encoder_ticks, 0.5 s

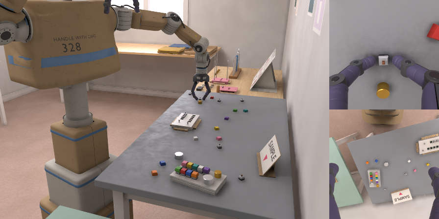R joints 149 -17 -131 52 69 104 -152, 283 28 1356, 0 0 -100, 0 100 0, 126, tips 0 -74 146, 0 74 147. L joints 78 78 -123 58 -49 19 -68, 227 683 856, -1 0 -100, 83 55 0, 23, tips 0 20 146, 0 -20 147. Torso joints 591. Base. Camera 1039 -750 1378, -56 75 -34, 80 60 -1
3744,1858,553,2641,2834,3231,318,126,0,-74,146,0,74,147,2939,2933,644,2711,1495,2268,1278,23,0,20,146,0,-20,147,591,0,0,2048

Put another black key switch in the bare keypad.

3744,1857,554,2640,2832,3232,317,126,0,-74,146,0,74,147,2942,2936,645,2713,1493,2266,1276,13,0,15,146,0,-14,147,591,0,0,2048
